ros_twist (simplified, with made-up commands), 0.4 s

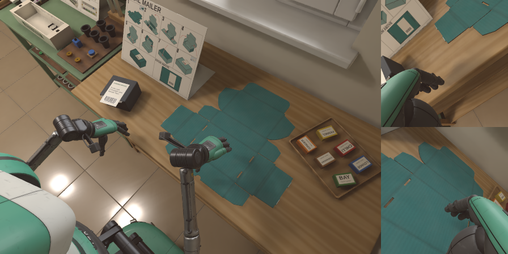R 515 -16 72, 0 0 -100, 100 0 0, 96, tips 15 -12 123, 21 106 124, 4 106 125, -13 107 122, -28 104 102. L 345 297 48, -11 0 -99, -99 0 11, 96, tips 15 12 123, 21 -106 124, 4 -106 125, -13 -107 122, -28 -104 102. Base. Camera 257 -258 870, 33 39 -86, 66 -75 -9

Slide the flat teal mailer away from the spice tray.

right_twist: {linear: {x: -0.001, y: -0.001, z: -0.032}, angular: {x: 0.00, y: 0.00, z: 0.00}}
right_gripper: {position: 0.096}
right_thumb: {thumb_x: 0.000, thumb_y: 0.000, thumb_z: 0.000}
right_index: {index_x: 0.000, index_y: 0.000, index_z: 0.000}
right_middle: {middle_x: 0.000, middle_y: 0.000, middle_z: 0.000}
right_ring: {ring_x: 0.000, ring_y: 0.000, ring_z: 0.000}
right_little: {little_x: 0.000, little_y: 0.000, little_z: 0.000}
left_twist: {linear: {x: -0.001, y: 0.000, z: -0.059}, angular: {x: -0.01, y: 0.04, z: 0.00}}
left_gripper: {position: 0.096}
left_thumb: {thumb_x: 0.000, thumb_y: 0.000, thumb_z: 0.000}
left_index: {index_x: 0.000, index_y: 0.000, index_z: 0.000}
left_middle: {middle_x: 0.000, middle_y: 0.000, middle_z: 0.000}
left_ring: {ring_x: 0.000, ring_y: 0.000, ring_z: 0.000}
left_little: {little_x: 0.000, little_y: 0.000, little_z: 0.000}
cmd_vel: {linear: {x: 0.000, y: 0.000}, angular: {z: 0.000}}
